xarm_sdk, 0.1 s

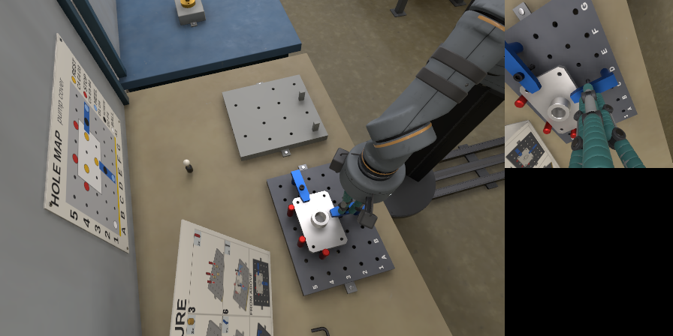R 610 -63 947, 2 -1 -100, -94 35 -2, 12. Base. Camera 923 -52 1606, -34 -33 -88, -64 77 -4
arm.set_servo_cartesian([610.5, -63.1, 946.9, -178.7, -0.1, -110.3])
arm.set_gripper_position(79)
base.move(0.0, 0.0, 0.0)

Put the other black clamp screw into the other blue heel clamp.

arm.set_servo_cartesian([610.5, -63.1, 944.9, -178.7, -0.1, -140.3])
arm.set_gripper_position(3)
base.move(0.1, -0.1, 0.0)
